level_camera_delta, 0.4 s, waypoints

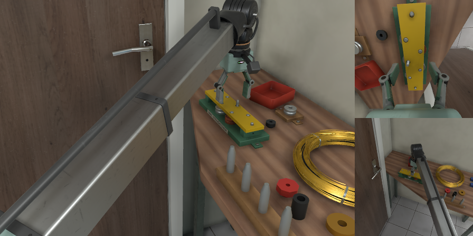R 154 441 889, 1 100 0, -94 1 -35, 70. Base. Camera 519, 0 50 87, 100 0 0

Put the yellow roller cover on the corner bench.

R500528500500500500460 B500500500
